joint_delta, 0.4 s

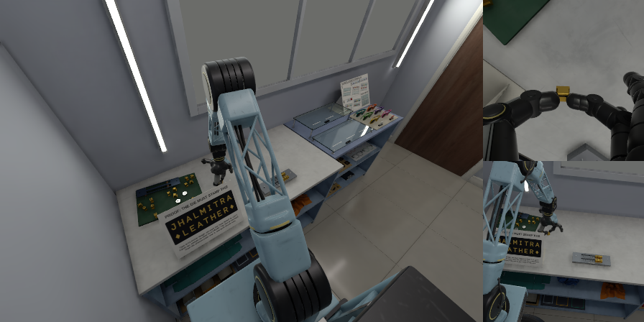R joints 8 45 -3 106 4 30 33, 694 -114 880, -1 0 -100, 68 -73 -1, 8, tips 0 -17 158, 30 94 176, 0 14 160, -30 94 176. Torso joints 575. Base. Camera 11 161 1731, 62 -37 -69, -52 -86 0

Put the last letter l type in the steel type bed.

R537510402495628510760492t500506496i500500500m500492496r500501500 B500500500
